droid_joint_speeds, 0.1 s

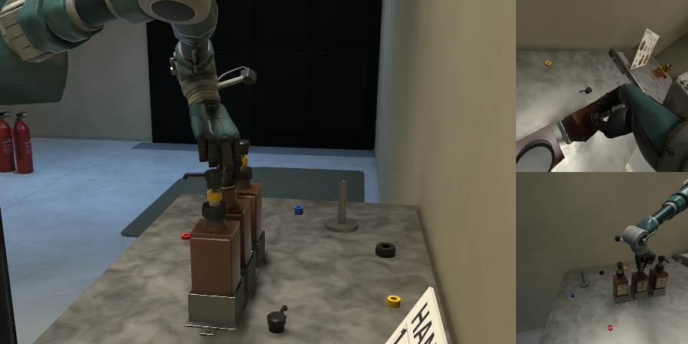R joints 115 58 -136 136 -111 100 -14, 359 -285 215, 4 -1 -100, 2 -100 1, 10, tips 15 35 124, 23 59 125, 6 60 125, -10 43 55, -22 42 51. Torso joints 734. Base. Camera 47 -1263 506, 34 90 -27, 93 -36 0

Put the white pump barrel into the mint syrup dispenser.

[-0.02, -0.01, -0.01, 0.00, -0.01, -0.01, 0.02, 1.00, -0.005, -0.055, 0.015, 0.005, 0.031, 0.010, 0.004, 0.035, 0.015, 0.000, 0.000, 0.000, 0.000, 0.000, 0.000, 0.000, 0.000, 0.000, 0.00]
